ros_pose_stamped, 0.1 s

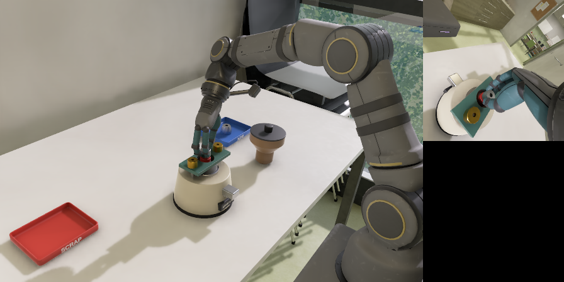R 469 -8 880, 0 -1 -100, -17 98 -1, 15, tips 13 25 104, 21 51 106, 5 54 106. Base. Camera 27 594 1334, 50 -71 -50, -79 -61 6
pose: {position: {x: 0.4694, y: -0.0082, z: 0.8796}, orientation: {x: -0.087, y: 0.996, z: -0.004, w: 0.001}}
gripper: {position: 0.0146}
thumb: {thumb_x: 0.0132, thumb_y: 0.0253, thumb_z: 0.1037}
index: {index_x: 0.0206, index_y: 0.0512, index_z: 0.1055}
middle: {middle_x: 0.0047, middle_y: 0.0537, middle_z: 0.1057}
base: {forward: 0.0000, left: 0.0000, turn_left: 0.000}

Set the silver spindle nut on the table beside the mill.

pose: {position: {x: 0.4709, y: -0.0084, z: 0.8804}, orientation: {x: -0.362, y: 0.932, z: -0.001, w: -0.001}}
gripper: {position: 0.0005}
thumb: {thumb_x: 0.0122, thumb_y: 0.0426, thumb_z: 0.0973}
index: {index_x: 0.0179, index_y: 0.0412, index_z: 0.1016}
middle: {middle_x: 0.0051, middle_y: 0.0439, middle_z: 0.1013}
base: {forward: 0.0001, left: 0.0001, turn_left: 0.000}
